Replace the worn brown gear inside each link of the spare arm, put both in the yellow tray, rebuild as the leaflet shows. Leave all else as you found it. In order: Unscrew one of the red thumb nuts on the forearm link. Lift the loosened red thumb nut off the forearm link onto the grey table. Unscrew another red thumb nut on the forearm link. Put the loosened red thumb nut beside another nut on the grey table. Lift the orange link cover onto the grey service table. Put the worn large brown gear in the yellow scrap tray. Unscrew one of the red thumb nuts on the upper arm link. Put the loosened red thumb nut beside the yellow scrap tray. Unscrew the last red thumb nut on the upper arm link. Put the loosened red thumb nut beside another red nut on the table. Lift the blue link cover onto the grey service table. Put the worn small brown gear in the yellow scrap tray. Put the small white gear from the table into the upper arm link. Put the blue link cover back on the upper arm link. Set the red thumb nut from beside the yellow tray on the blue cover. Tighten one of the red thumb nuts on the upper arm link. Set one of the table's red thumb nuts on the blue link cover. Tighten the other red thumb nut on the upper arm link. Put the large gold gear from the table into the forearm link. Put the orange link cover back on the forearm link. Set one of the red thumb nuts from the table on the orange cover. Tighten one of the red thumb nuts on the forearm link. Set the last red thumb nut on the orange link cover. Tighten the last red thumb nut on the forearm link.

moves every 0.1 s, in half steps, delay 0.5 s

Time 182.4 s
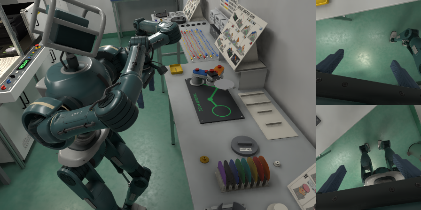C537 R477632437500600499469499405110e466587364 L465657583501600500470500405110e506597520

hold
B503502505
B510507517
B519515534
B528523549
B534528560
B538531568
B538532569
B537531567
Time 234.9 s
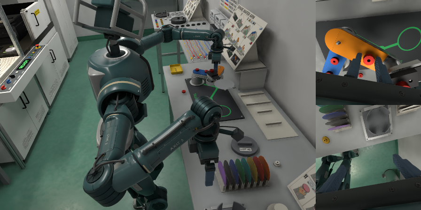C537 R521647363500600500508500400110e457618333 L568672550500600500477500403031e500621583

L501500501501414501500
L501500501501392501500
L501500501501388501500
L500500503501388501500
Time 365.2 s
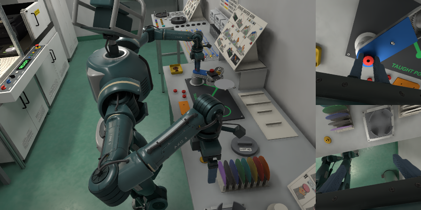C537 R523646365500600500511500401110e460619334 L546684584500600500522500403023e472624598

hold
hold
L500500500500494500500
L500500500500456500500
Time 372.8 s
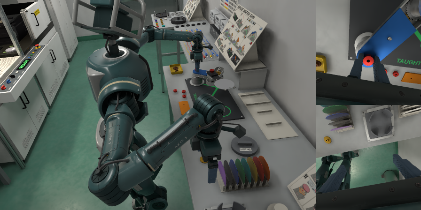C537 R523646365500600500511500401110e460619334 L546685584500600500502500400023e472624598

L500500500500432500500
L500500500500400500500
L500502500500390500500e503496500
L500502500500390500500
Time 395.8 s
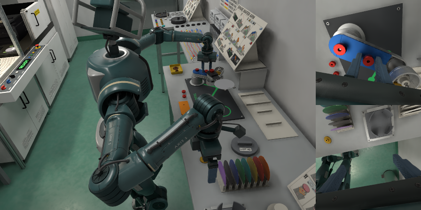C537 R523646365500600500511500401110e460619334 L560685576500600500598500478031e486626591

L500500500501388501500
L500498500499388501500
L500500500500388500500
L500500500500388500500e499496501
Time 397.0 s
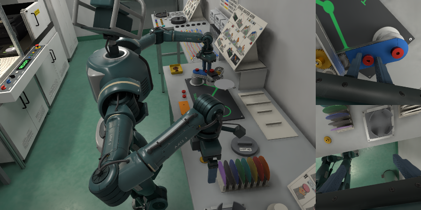C537 R523646365500600500511500401110e460619334 L560685576500600500439500579031e486626591

L500500500500390500500
L500498500500388500500
L500500500499390501500
L500500500499412501500
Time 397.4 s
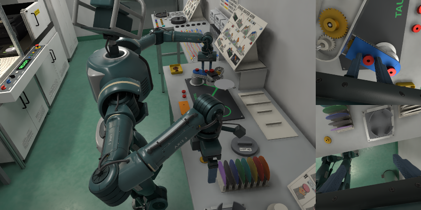C537 R523646365500600500511500401110e460619334 L560685576500600500400500509031e486626591

L500500500500456500500
L500500500500488500500
L500500500
L500500500500500500479
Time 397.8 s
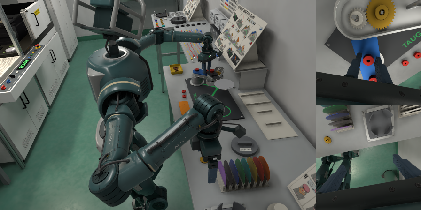C537 R523646365500600500511500401110e460619334 L560684576500600500419500442031e486626591

hold
L500500500
hold
L500500500500524500500
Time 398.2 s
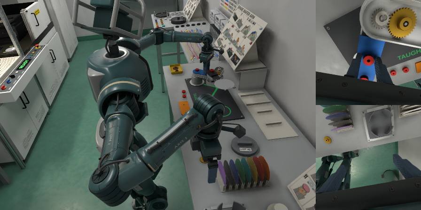C537 R523646365500600500511500401110e460619334 L560684576500600500448500415031e486627591

L500500500500568500500
L500500500501600499500
L500500500501610499500
L500500500501612499500e503492500
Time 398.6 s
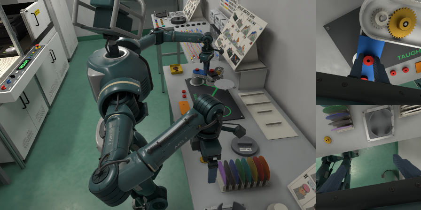C537 R523646365500600500511500401110e460619334 L560684576500600500448500415024e486627591

L500500500501610499500
L500500500500610497500
L500500500500612497500
L500500500500612497500
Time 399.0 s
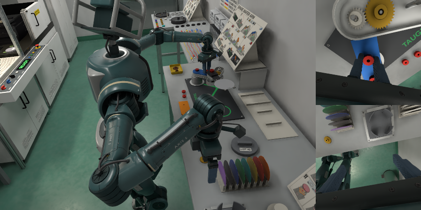C537 R523646365500600500511500401110e460619334 L560684576500600500412500452023e486627591

L500500500499610499500
L500500500499610499500
L500500500499610499500
L500500500499612499500
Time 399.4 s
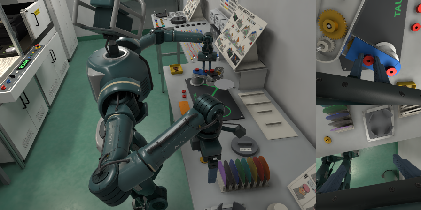C537 R523646365500600500511500401110e460619334 L560685576500600500402500521023e486626591

L500500500499612499500
L500500500499610499500e499492501
L500500500499612499500
L500500500499610499500
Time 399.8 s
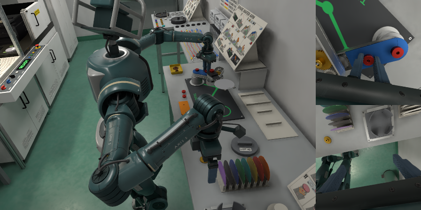C537 R523646365500600500511500401110e460619334 L560685576500600500448499586023e486626591

L500500500499610499500
L500500500501612499500
L500500500501612499500
L500500500500612497500
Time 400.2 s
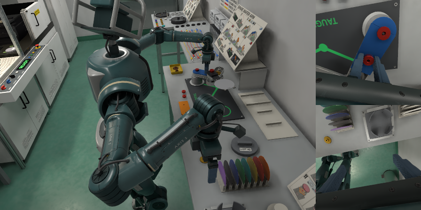C537 R523646365500600500511500401110e460619334 L560685576500600500528500596023e486625591

L500500500499612499500
L500500500499610499500
L500500500501612499500
L500500500500610497500e501492501
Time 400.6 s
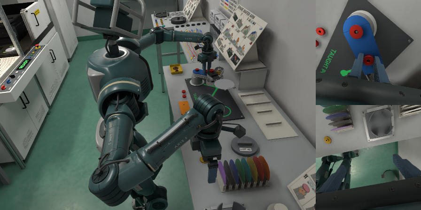C537 R523646365500600500511500401110e460619334 L560685576500600500593500536023e486625591

L500500500499610499500
L500500500499612499500
L500500500499610499500
L500500500499588499500
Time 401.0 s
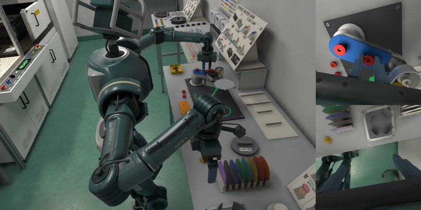C537 R523646365500600500511500401110e460619334 L560685576500600500590500457023e486625591

L500500500500544500500
hold
hold
L500500500500500500510
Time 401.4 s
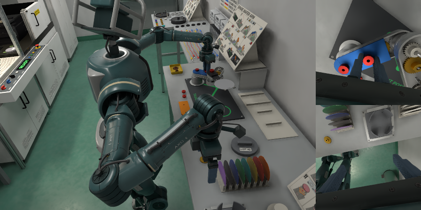C537 R523646365500600500511500401110e460619334 L560685576500600500540500408023e486625591

L500500500500500500508
hold
hold
L500500500500492500500
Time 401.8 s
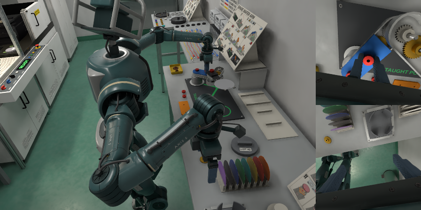C537 R523646365500600500511500401110e460619334 L560685576500600500501500400023e486625591

L500500500500454500500
L500500500500414500500
L500500500500394500500
L500500500499390501500
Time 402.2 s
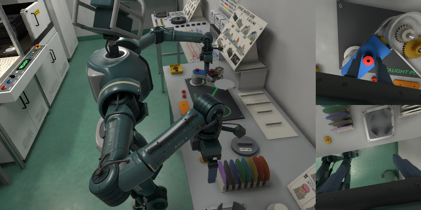C537 R523646365500600500511500401110e460619334 L560685576500600500501500400031e486625591

L500500500499390501500e500494500
L500500500500390500500
L500498500500388500500
L500500500500386500500
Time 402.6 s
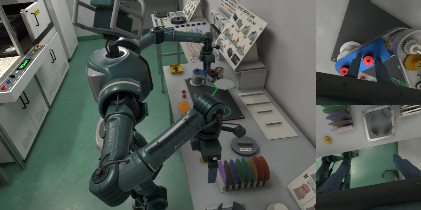C537 R523646365500600500511500401110e460619334 L560685576500600500542500409031e486625591

L500500500499388501500
L500500500499390501500
L500500500500388500500
L500500500501390501500
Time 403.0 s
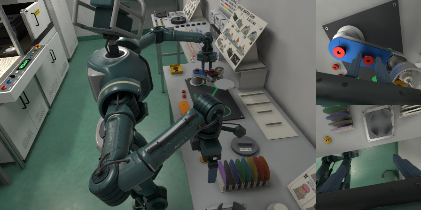C537 R523646365500600500511500401110e460619334 L560685576500600500595500468031e486624591

L500500500500388500500
L501500499500388500500
L500500500499388501500e500496500
L500500500499390501500
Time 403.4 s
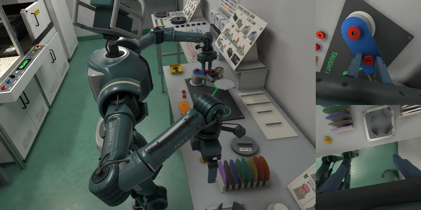C537 R523646365500600500511500401110e460619334 L560685576500600500588500547031e486625591

L500500500500388500500
L500500500500388500500
L500500500500388500500
L500500500499388501500
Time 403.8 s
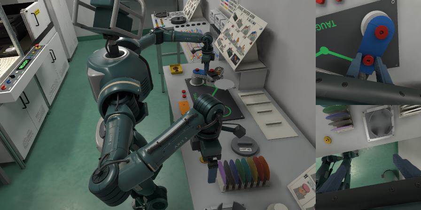C537 R523646365500600500511500401110e460619334 L560685576500600500526500597031e486626591

L500500500499388501500
L500500500500390503500
L500500500501390501500e504496499
L500500500500388500500
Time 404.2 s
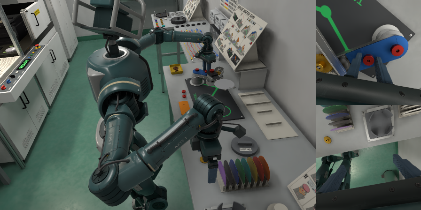C537 R523646365500600500511500401110e460619334 L560685576501600500447500585031e486626591

L500500500500390500500
L499502501499388501500
L500500500499388501500
L500500500500396500500
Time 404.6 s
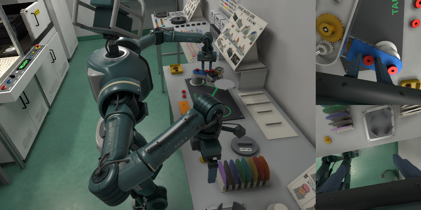C537 R523646365500600500511500401110e460619334 L560685576500600500402500519031e486627591

L500500500500432500500
L500500500
hold
L500500500500500500479
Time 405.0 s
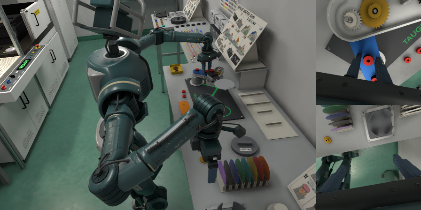C537 R523646365500600500511500401110e460619334 L560685576500600500419500442031e486626591

hold
hold
hold
L500500500500508500500
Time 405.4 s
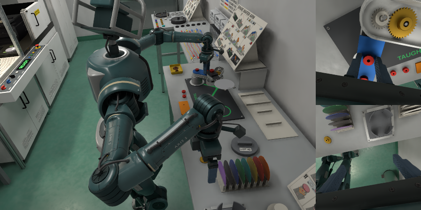C537 R523646365500600500511500401110e460619334 L560685576500600500448500415031e486627591

L500500500500546500500
L500500500500588500500e503490500
L500500500500608500500
L500500500501610499500
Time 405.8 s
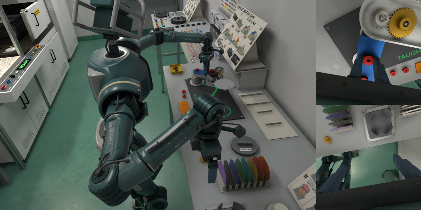C537 R523646365500600500511500401110e460619334 L560685576500600500448500414024e486627591

L500500500501612499500
L500500500501612499500
L500500500500612497500
L500500500500610497500
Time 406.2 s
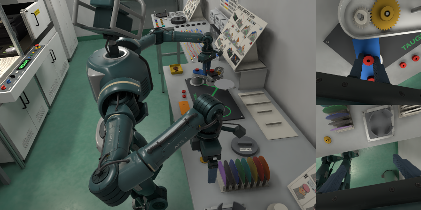C537 R523647365500600500511500401110e460619334 L560685576500600500418500443024e486626591

L500500500500612497500
L500500500499610499500
L500500500499612499500
L500500500499610499500
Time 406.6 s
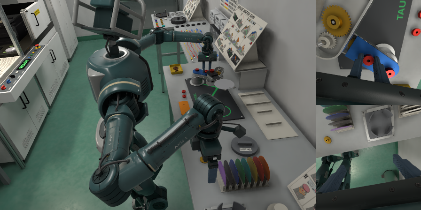C537 R523646365500600500511500401110e460619334 L560685576500600500402499521024e486626591

L500500500499610499500e499490501
L500500500499610499500
L500500500499610499500
L500500500499612499500
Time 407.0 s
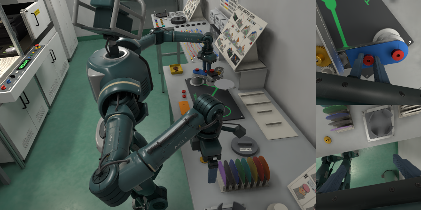C537 R523646365500600500511500401110e460619334 L560685576500600500449500586024e486626591

L500500500499610499500
L500500500501612499500
L500500500501612499500
L500500500500612497500
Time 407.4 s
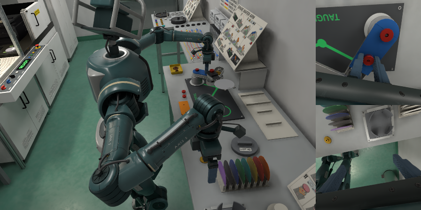C537 R523646365500600500511500401110e460619334 L560685576500600500518500598024e486625591

L500500500499610499500
L500500500499612499500
L500500500501610499500
L500500500500610497500e499494501
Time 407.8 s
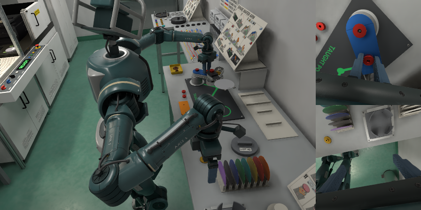C537 R523646365500600500511500401110e460619334 L560685576500600500589500545024e486625591

L500500500499612499500
L500500500499612499500
L500500500499612499500
L500500500499604499500
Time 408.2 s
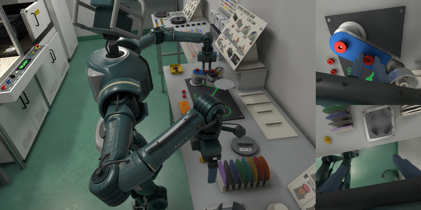C537 R523646365500600500511500401110e460619334 L560685576500600500594500466024e486626591

L500500500499566499500
L500500500499524499500
hold
hold
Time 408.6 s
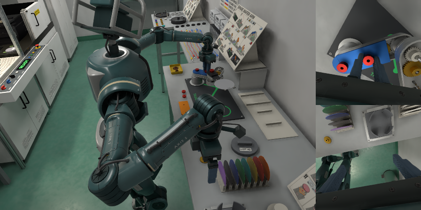C537 R523647365500600500511500401110e460619334 L560685576500600500540500408024e486625591

L500500500500500500510
L500500500500500500507
hold
hold
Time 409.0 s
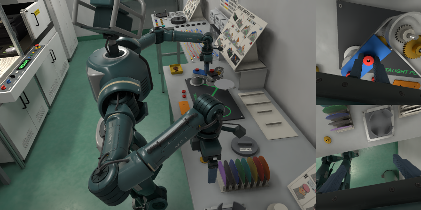C537 R523646365500600500511500401110e460619334 L560685576500600500501500400024e486625591

L500500500500492500500
L500500500500454500500
L500500500500414500500
L500500500500392500500e503496500
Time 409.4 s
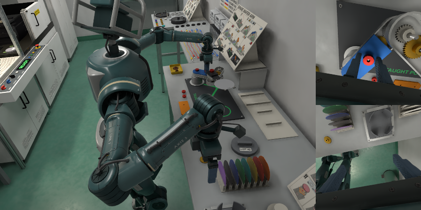C537 R523646365500600500511500401110e460619334 L560685576500600500501500400030e486625591

L500500500499388501500
L500500500499388501500
L500500500500390500500
L500500500500388500500
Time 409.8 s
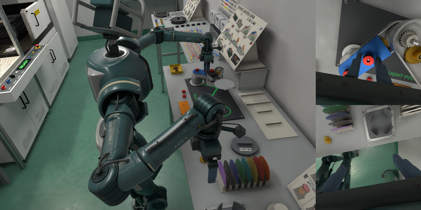C537 R523646365500600500511500401110e460619334 L560685576500600500523500403031e486625591

L500500500500388500500
L500500500499390501500
L500500500499390501500
L500500500500388500500e503496500
